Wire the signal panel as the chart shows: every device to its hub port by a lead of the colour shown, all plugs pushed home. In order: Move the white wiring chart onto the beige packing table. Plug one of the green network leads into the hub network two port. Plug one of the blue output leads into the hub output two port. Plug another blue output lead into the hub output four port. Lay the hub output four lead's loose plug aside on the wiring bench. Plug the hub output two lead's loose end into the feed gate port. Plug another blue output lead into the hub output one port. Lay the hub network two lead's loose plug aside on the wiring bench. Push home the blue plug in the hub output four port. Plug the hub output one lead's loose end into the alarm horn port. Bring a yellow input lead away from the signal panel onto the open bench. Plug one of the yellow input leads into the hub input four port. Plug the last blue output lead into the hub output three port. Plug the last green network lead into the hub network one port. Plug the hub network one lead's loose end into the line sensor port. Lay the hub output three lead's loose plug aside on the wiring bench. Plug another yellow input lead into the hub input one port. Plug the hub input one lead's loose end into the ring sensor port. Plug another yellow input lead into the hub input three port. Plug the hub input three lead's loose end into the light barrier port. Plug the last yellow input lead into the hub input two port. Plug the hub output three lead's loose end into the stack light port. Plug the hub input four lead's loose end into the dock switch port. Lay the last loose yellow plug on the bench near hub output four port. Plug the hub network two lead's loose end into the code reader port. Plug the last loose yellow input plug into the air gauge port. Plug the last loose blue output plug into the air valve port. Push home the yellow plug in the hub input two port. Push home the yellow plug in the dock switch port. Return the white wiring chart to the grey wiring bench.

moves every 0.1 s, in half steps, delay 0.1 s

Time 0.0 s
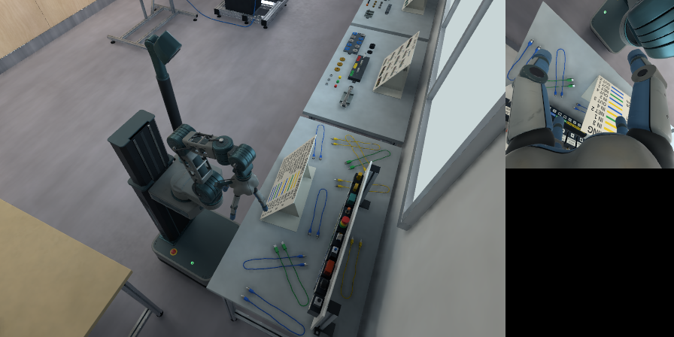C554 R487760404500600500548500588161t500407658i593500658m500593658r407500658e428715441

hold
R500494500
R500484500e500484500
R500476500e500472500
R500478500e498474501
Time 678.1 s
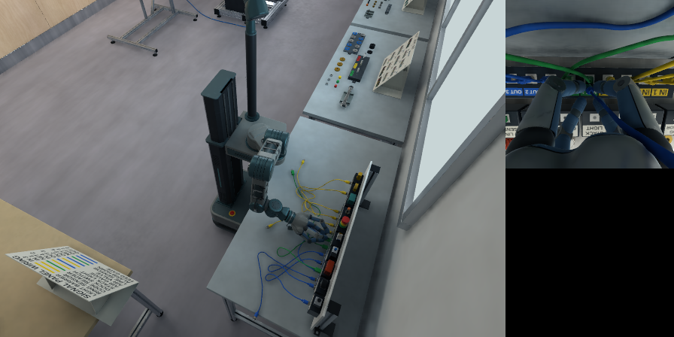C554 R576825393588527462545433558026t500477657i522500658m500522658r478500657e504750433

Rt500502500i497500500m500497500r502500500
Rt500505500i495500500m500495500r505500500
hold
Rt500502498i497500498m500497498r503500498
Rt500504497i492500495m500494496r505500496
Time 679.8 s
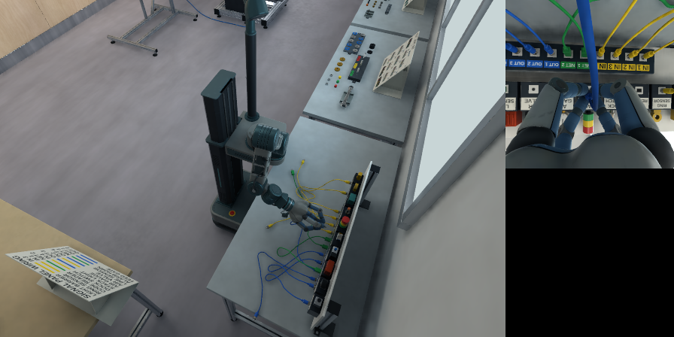C554 R570806399583547470555439556011t500483656i515500656m500513655r485500655e510722454

R530502488505496513500
Ri496500498m500498499r504500498
Rt500501499i498500499m499500500r502500499
R500498500
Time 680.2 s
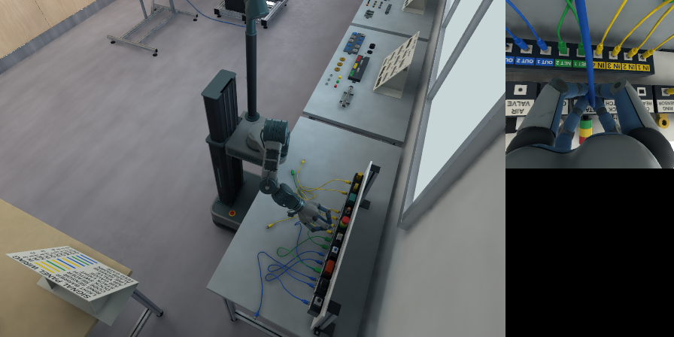C554 R576805397578557475560442556011t500483656i515500656m500513655r485500655e517720457

hold
hold
hold
hold
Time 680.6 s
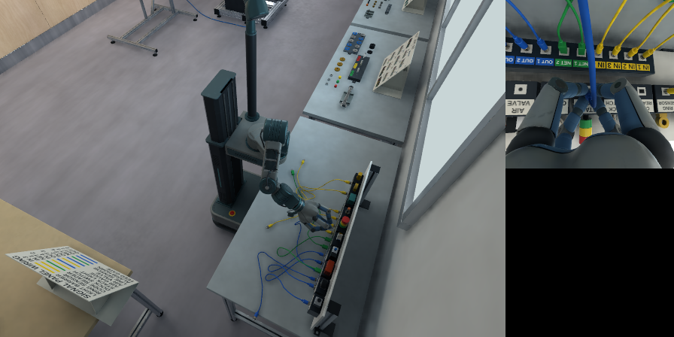C554 R576805397578557475560442556012t500483656i515500656m500514655r485500656e517719457

hold
R504500497500502500500
R509500495t500506498i490500495m500493497r509500496
R511500496t500512494i481500489m500484491r517500490
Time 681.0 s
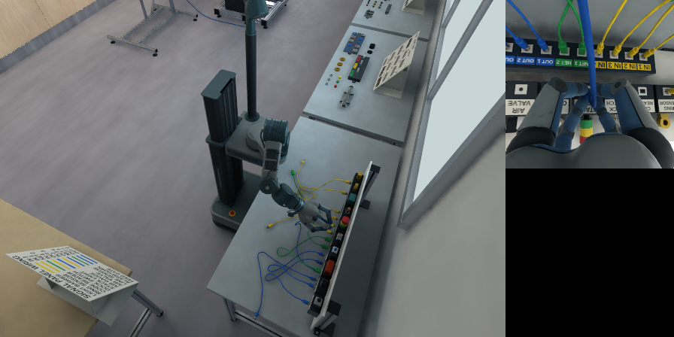C554 R577805397578557474560442555012t500483656i515500656m500514655r485500656e517719457

R508498497t500515492i477500485m500479487r522500486
R504498497t500513492i479500486m500481488r520500487
Rt500512494i480500488m500483490r519500489
Ri481500489m500484490
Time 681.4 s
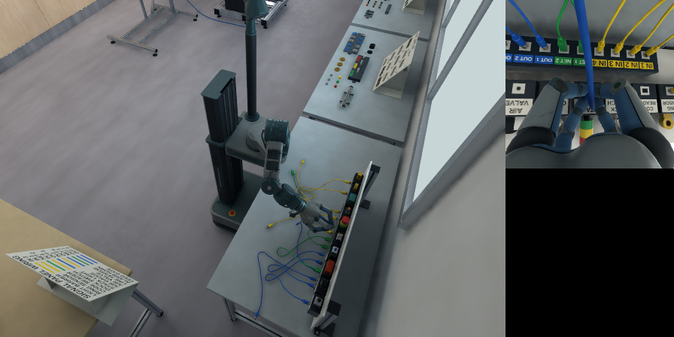C554 R578805396578557474560442555008t500484655i513500655m500512654r487500655e518720457

Ri480500487m500483489r519500488
R499500502499500497500i480500488
R496502503499502493500i481500488m500484490r518500489
R494504504497502488500
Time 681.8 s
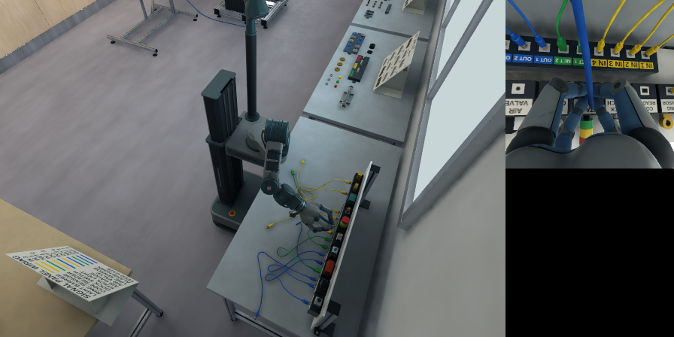C554 R578805396579556474559442555008t500484656i513500655m500512654r487500655e518720457

R491506505492504480500
R491510505488506474500
R492510503488508470500
R496510505489508468500t500514492i478500486m500481488r522500486
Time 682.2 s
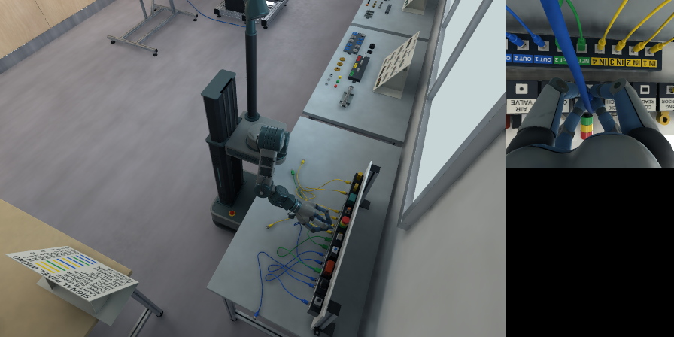C554 R577806397585541468552437557008t500484656i513500655m500512654r487500655e513724451

R499510502490508471500t500516491i475500483m500478485r524500484
R502510501491506473500t500517490i474500482m500477484r526500482
R503508499493504479500i473500482m500476484
R503506499494504484500
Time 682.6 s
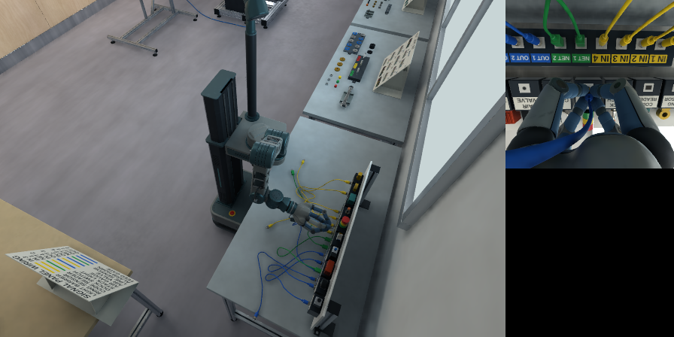C554 R577808397590520461541431559008t500485655i513500655m500511654r487500655e505737440

Rt500512493i480500487m500483489r519500488
Rt500511494i481499489m500485491r518499489
hold
Rt500512494i480499488m500483490r519499488
hold
